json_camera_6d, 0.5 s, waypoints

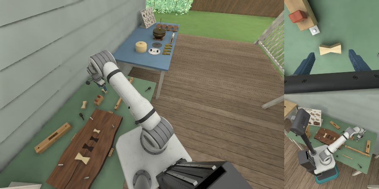R -389 -64 931, 0 58 81, -81 -47 34, 80. Base. Camera 777, 0 -59 -81
{"arm": {"position": [-0.389, -0.064, 0.931], "rotation": [-0.580, 0.662, -0.475, -0.815, -0.473, 0.335], "gripper": 0.080}, "base": [0.000, 0.000, 0.000]}

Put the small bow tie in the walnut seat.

{"arm": {"position": [-0.386, -0.044, 0.957], "rotation": [-0.580, 0.660, -0.478, -0.815, -0.475, 0.332], "gripper": 0.080}, "base": [0.000, 0.000, 0.000]}
